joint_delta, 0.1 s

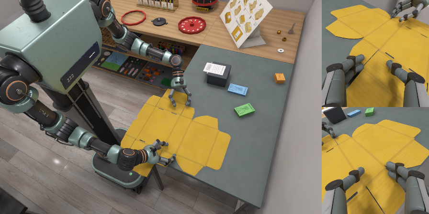R joints -6 -5 92 43 -61 29, 488 -53 848, 45 65 -61, 76 -64 -12, 51, tips 0 -34 145, 12 33 146, -12 37 147. L joints -11 27 91 79 -62 18, 434 231 847, 36 -70 -62, -83 -54 12, 51, tips 0 34 146, 12 -33 147, -12 -34 146. Torso joints 811. Base. Camera 718 -388 1764, -33 49 -81, 90 42 -11

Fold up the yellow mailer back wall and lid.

R500498493503496504496t500500500i500500500m500491500 L502497497501492501497t500500500i500500500m500507499 B500500500
